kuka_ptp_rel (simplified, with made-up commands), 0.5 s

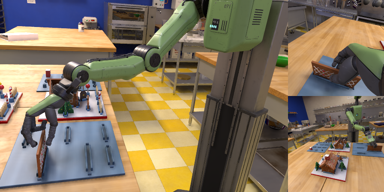R joints 47 -4 44 -48 33, 753 -82 79, 16 39 -91, 92 -39 -1, 22, tips 15 28 125, 24 65 125, 6 65 126, -10 41 66. Torso joints 841. Base. Camera 908 547 471, -59 -72 -36, -79 61 8

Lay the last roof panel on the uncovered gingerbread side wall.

PTP_REL {A1 -0.03, A2 -0.03, A3 -0.06, A4 0.09, A5 0.00}
GRIP(9.5)
SET_thumb({thumb_x 0.0, thumb_y 6.9, thumb_z 0.0})
SET_index({index_x 0.0, index_y -6.9, index_z 0.1})
SET_middle({middle_x 0.0, middle_y -6.2, middle_z -0.1})
